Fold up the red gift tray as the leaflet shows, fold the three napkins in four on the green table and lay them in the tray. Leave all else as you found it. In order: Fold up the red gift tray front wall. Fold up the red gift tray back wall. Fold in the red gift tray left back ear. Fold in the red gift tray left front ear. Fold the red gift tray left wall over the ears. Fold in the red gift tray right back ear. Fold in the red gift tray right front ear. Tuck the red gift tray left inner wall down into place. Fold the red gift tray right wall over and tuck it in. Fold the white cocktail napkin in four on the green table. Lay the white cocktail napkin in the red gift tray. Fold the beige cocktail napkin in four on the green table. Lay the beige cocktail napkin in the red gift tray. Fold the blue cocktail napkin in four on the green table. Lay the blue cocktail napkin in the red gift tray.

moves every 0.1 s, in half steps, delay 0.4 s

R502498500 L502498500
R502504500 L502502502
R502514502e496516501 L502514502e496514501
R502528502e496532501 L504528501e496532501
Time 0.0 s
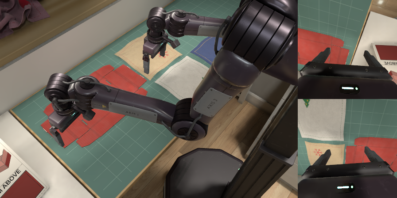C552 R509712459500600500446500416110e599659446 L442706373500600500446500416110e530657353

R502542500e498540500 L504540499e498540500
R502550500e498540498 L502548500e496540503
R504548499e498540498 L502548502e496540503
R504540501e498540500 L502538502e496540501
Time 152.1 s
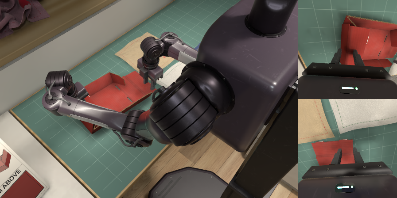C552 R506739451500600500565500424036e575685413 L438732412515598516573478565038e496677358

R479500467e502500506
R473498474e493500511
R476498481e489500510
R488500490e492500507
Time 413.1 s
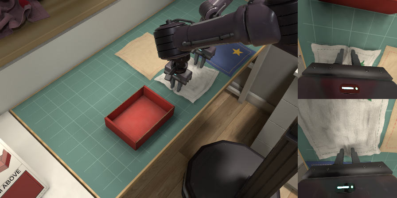C552 R564746492500600500421500561022e610620509 L534747454500600500421500562023e518629398

hold
L502508496
hold
R503506499502500501493 L502506496500500500493
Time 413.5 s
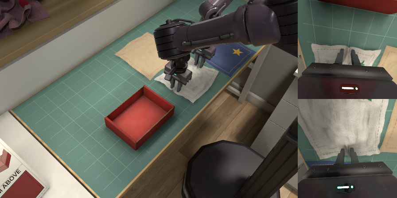C552 R564746492500600500421500561018e610621509 L534747454500600500421500562018e518629398

hold
hold
hold
R502504501
hold
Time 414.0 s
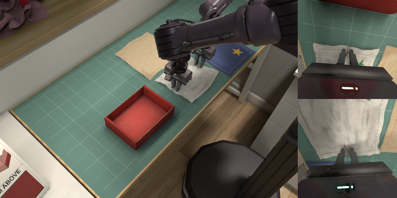C552 R564746492500600500421499561017e610621509 L534747454500600500422500562012e518629398

R502506501500500500497 L499508497500500500497
R502506501500500500497 L499506497500500500497
L499506497500500500504
L499506497500500500490
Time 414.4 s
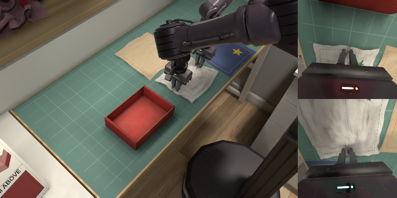C552 R564746491500600500421500561011e610621509 L534747454500600500422500562012e518629398

hold
hold
hold
L502508496
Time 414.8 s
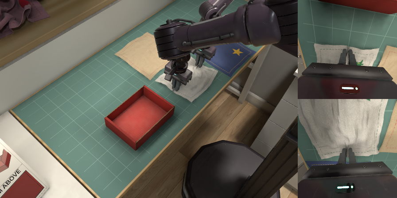C552 R564746491500600500421500561008e610621509 L534747454500600500422500562003e518629398

hold
hold
hold
L502506496
R502506501
hold
L502508496
hold
hold
L502506496
hold
hold
L502508496
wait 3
L502506496
hold
hold
